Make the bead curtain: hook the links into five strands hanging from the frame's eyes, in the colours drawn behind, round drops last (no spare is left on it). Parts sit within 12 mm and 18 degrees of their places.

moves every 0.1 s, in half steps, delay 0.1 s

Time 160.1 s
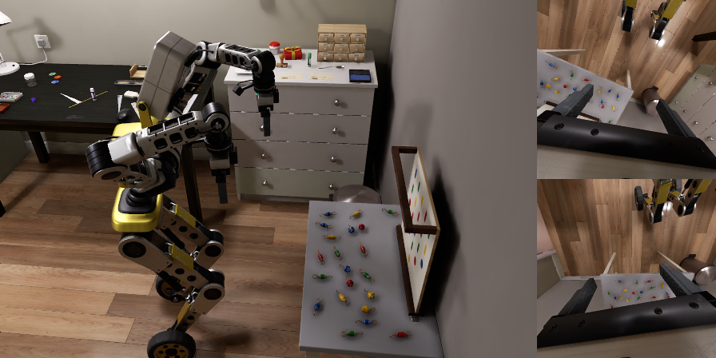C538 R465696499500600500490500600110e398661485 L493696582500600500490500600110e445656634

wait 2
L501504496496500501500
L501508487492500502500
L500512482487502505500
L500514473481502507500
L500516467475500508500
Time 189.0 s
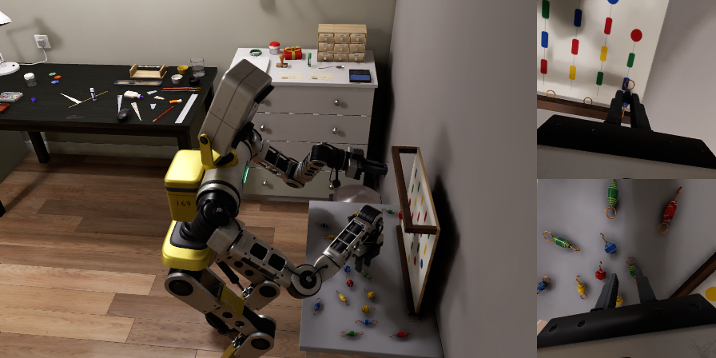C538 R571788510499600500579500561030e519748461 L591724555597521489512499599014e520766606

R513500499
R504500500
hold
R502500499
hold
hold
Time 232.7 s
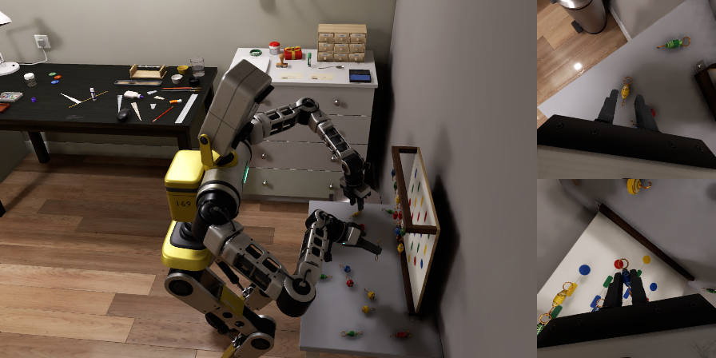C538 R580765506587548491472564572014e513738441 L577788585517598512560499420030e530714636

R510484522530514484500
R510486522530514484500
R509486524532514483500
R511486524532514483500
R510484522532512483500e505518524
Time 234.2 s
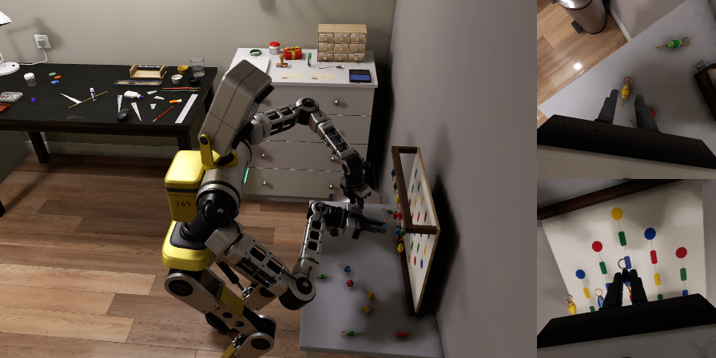C538 R587755521597521489511500599014e514753458 L577788585517598512560499420030e530714636

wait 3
R504500500 L500506500
R513500499 L500512500
R519500498502500499500 L500524500501498502500
R522500496 L500530500
R523502498e507490501 L500534500500498500500
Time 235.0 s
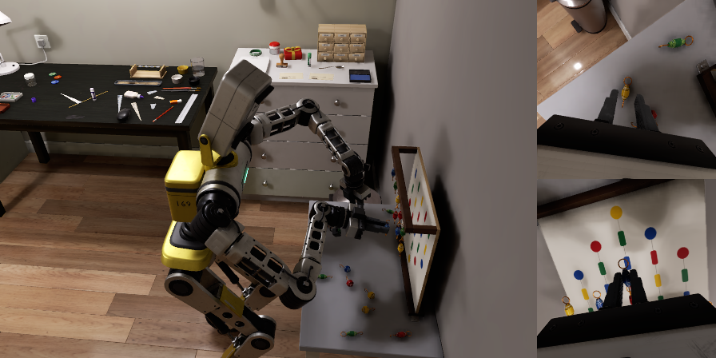C538 R589755520597521489511500599014e514753458 L577791585517598512561500421030e531715636

R519504498 L501532502
R513508499 L499524503
R504510500 L500516500
R500508500 L500508500
R500506500 L500504500
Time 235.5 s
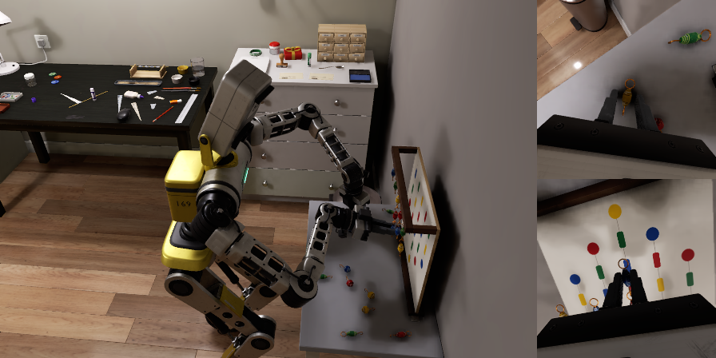C538 R594757520597521489511499599014e515752458 L577798585516598513561500421030e531718635

hold
hold
R498500501500500500516 L500500500500498500481
hold
hold
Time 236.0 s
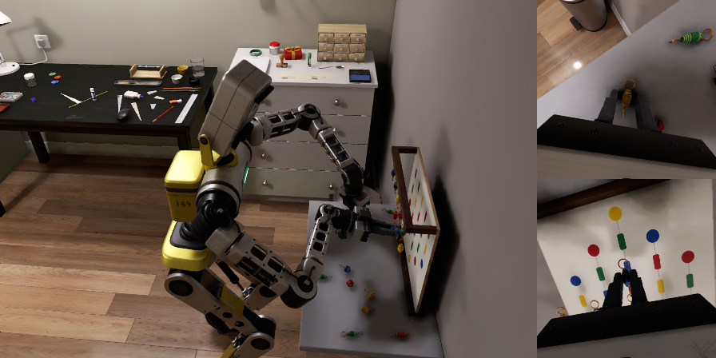C538 R594757520597521489511499599019e515752458 L577798585516598513562500421022e531719635

L500500500500500500495
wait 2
R489500501499500503500 L500488500499498498500
R478502499498498505500 L502474499498494496500
R468510484500498513500 L503458497496486491500
R465520463501498522500 L501450493493480485500
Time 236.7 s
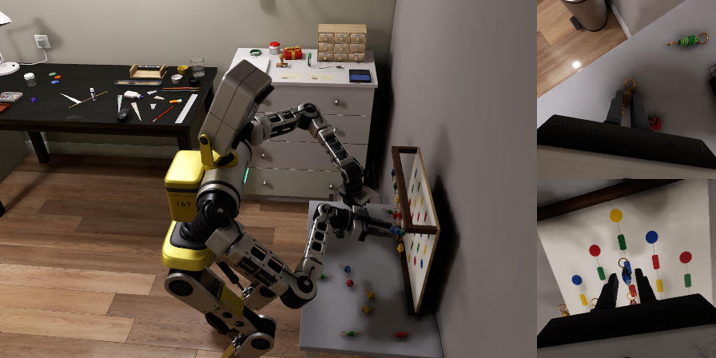C538 R591757520597522490510500599030e514753458 L577796585518598513564498423014e531718635

R476530438500496529500e474486439 L500458487492474484500
R491540418500494533500e468474427 L501470479490470483500
R499542408499494536500e465470424 L502476477489470481500
R501542407499494536500e464468431 L502478477488472479500
R502540409501494535500e463466440 L502478477486472480500
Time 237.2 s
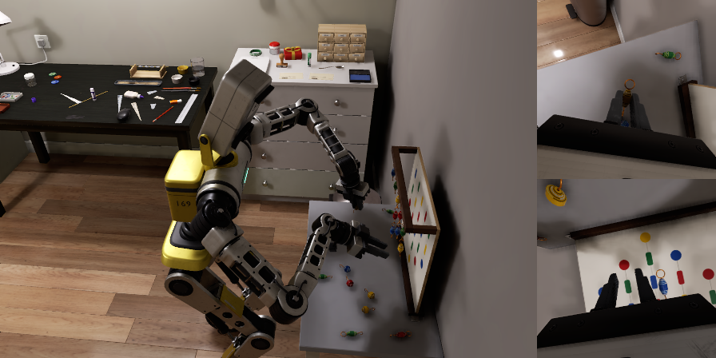C538 R586766502588548494506503600030e507749441 L577786581530595510579482441014e529715637

R504542408501494535500e467464447 L502476477484472481500
R505542407502492537500 L502478477483472482500
R505540407502492537500 L503478479483472482500
R508540408501492535500 L503476479483472482500e504498494
R509540410501492535500 L504476476483472482500e506498493
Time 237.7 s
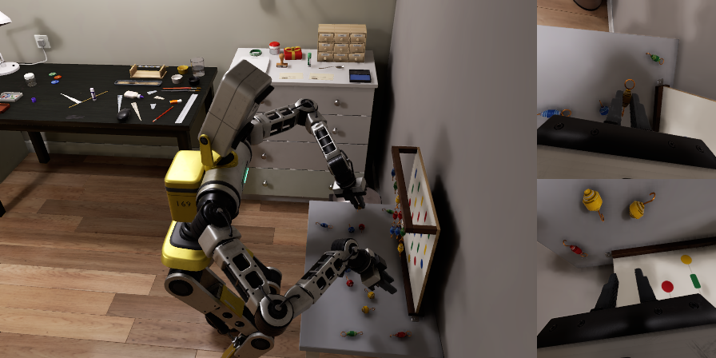C538 R587777477568574499498503600030e498739428 L578779575545589507586459468014e529715637

R510536416502492532500 L505476478481472482500e506498493
R509532425501494530500 L505478478479474483500e504504494
R509522443499494522500 L507476477479476483500
R507516464500496515500 L505476478479476483500
R504510480502498508500 L505476478476476482500
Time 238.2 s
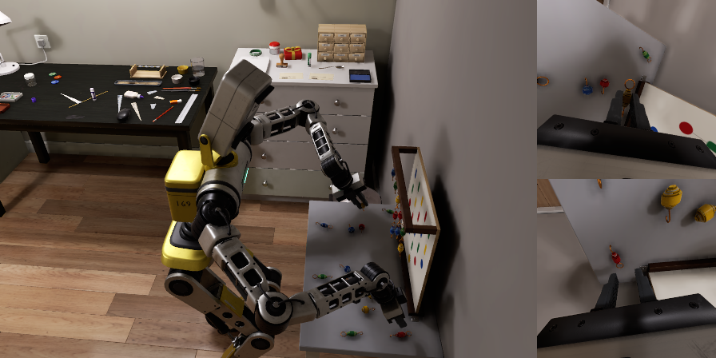C538 R590786456545589504491501600030e499735426 L579773568558582504582442498014e531716635

R502504490 L507476477476476482500
R500502496498500501500 L507476477476476482500
L506474475475478483500
L504476476473478484500
R500500500 L505474478473480484500
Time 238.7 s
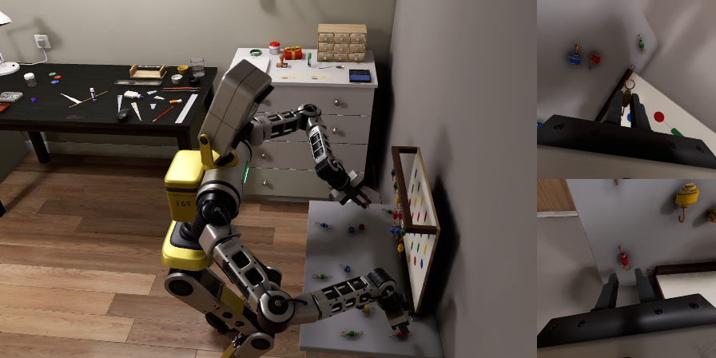C538 R591788453541591504490500599030e500735427 L581766562570572501568433530014e532719633

L507476477473480484500
L507476477473480484500
L507476477473482484500
L507474477471484485500
L507474477471484485500
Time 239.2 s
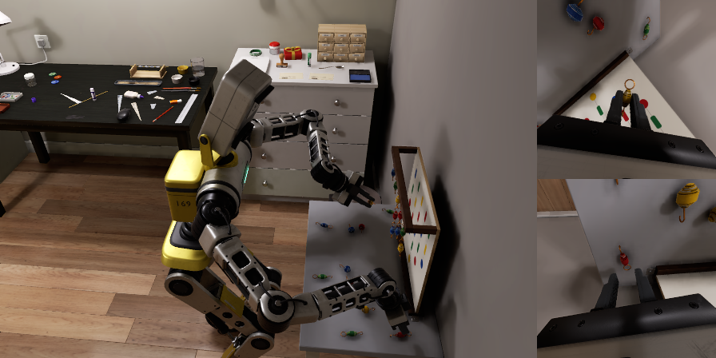C538 R591788453541591504490500599030e500735427 L583759556580560498550436558014e534723629

L507474477469484486500e507508481
L507474477468484484500
L507474477468486484500
L509476476469488486500
L509474476467488487500
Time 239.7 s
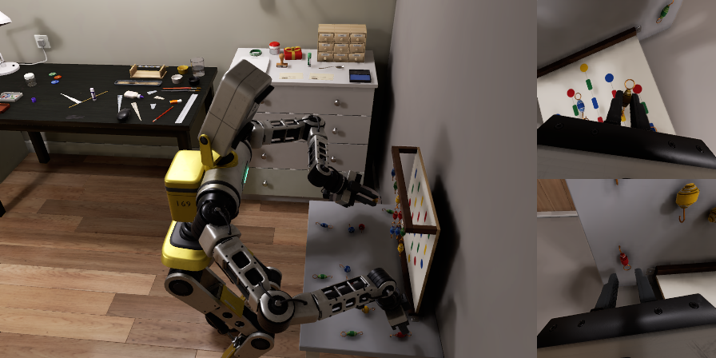C538 R591788453541591504490500599030e500735427 L584752549588547494531451581014e536726625

L509474476467488487500
L510474478467490487500
L510476478467492487500
L509474476466492485500e503514483
L510476478467492487500e504508480
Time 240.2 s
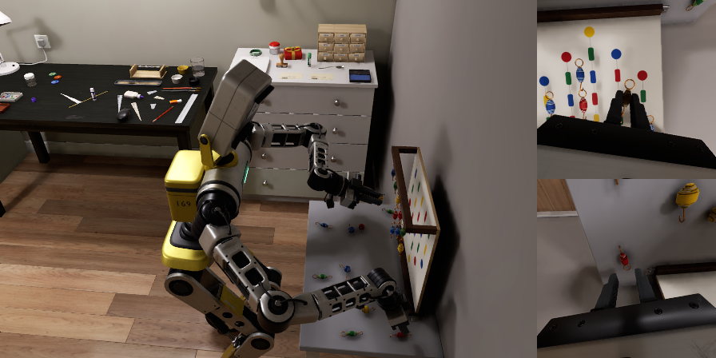C538 R591788453541591504490500599030e500735427 L587745543594533491517476595014e536732620

L509478481471494489500e501512484
L507484486479496492500
L504488489484498494500
L504494494
L501498497497500497500
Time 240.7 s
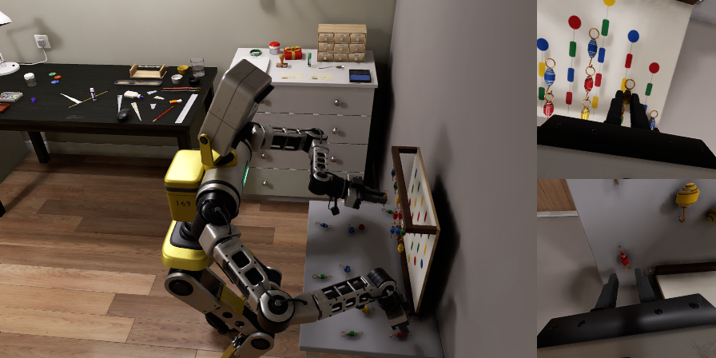C538 R591788453541591504490500599030e500735427 L589740538597522490511498599014e537734616

hold
L499500498
hold
hold
hold
R500506500 L506500499
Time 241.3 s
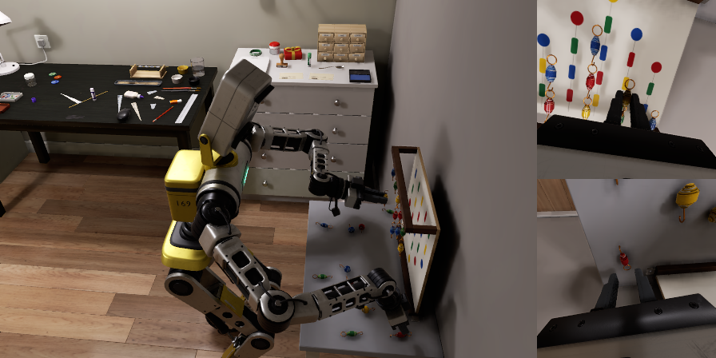C538 R591788453541591504490500599030e500735427 L589740538597521489511500599014e537735615

R500512500 L513500499
R500522500501498502500 L519500498498500501500
R500530500500496500500 L523500498
R500534500500496500500 L523502498
R500532500 L519502498
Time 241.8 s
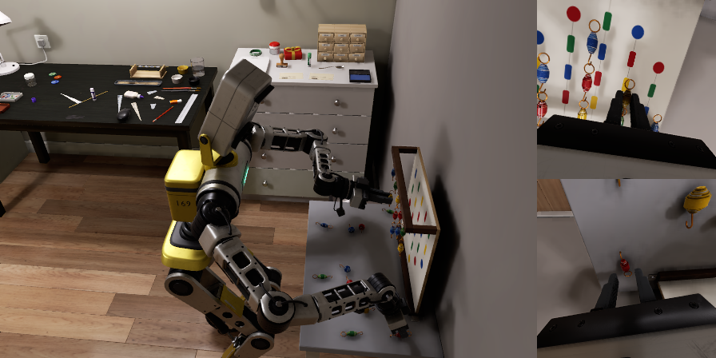C538 R591793453541591505488500599030e500737428 L594740537597521489511500599014e537735615

R500524500500498500500 L511506499
R499516498 L504510500
R500508500 L500510500
R500504500
hold
